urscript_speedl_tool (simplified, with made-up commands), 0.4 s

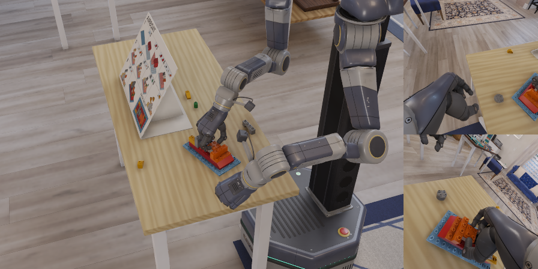R 17 1066 1162, 6 100 -2, -77 3 -63, 16, tips 17 25 106, 17 67 108, 6 44 64, -10 42 58, -22 41 52. L 59 998 905, 7 82 56, 89 -31 34, 12, tips 15 -28 124, 15 -66 125, 6 -43 74, -10 -40 66, -21 -39 60. Base. Camera 1111, -1 66 75, 100 2 0

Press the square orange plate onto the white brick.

right: speedl(in_tool([0.000, 0.001, 0.013, 0.00, 0.00, 0.00]), a=5)
right: rq_move(251)
right: set_thumb([0.003, 0.027, -0.013])
right: set_index([0.005, -0.025, -0.018])
right: set_middle([0.000, 0.002, -0.006])
right: set_ring([0.000, 0.003, -0.003])
right: set_little([-0.001, 0.002, -0.002])
left: speedl(in_tool([0.000, 0.000, 0.000, 0.00, 0.00, 0.00]), a=5)
left: rq_move(223)
left: set_thumb([0.000, 0.000, 0.000])
left: set_index([0.000, 0.000, 0.000])
left: set_middle([0.000, 0.000, 0.000])
left: set_ring([0.000, 0.000, 0.000])
left: set_little([0.000, 0.000, 0.000])
set_base([0.000, 0.000, 0.000])
